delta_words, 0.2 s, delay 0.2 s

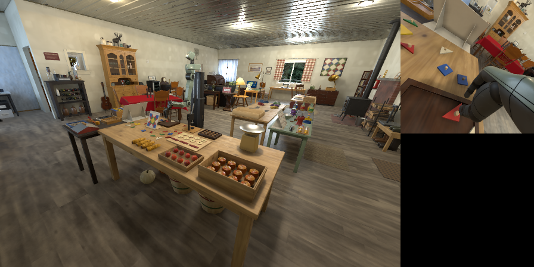R -510 674 2266, -1 100 0, -63 0 78, 11, tips 19 35 149, 21 77 151, 8 54 85, -13 48 78. Base. Camera 756, 1 38 92, 100 -3 0

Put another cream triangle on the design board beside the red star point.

R left 67 up 29 away 74 ccw 3 close 1t500500500i499500499m500500503r500500502 B500500500
